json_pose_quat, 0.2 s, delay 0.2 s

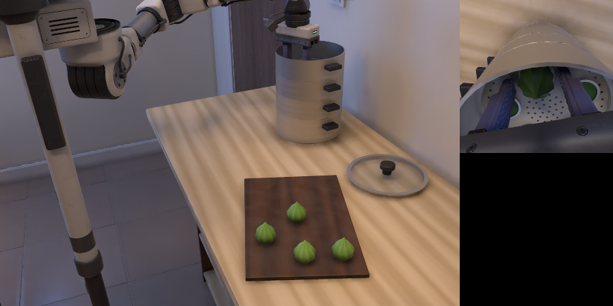R 772 25 209, 1 -1 -100, -32 95 -1, 52. Base. Camera 94 -1033 644, 35 80 -48, 90 -43 -6
{"arm": {"position": [0.772, 0.025, 0.209], "rotation": [0.003, -0.161, 0.987, -0.003], "gripper": 0.052}, "base": [0.000, 0.000, 0.000]}

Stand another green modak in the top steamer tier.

{"arm": {"position": [0.758, 0.002, 0.276], "rotation": [0.001, -0.170, 0.985, -0.007]}}
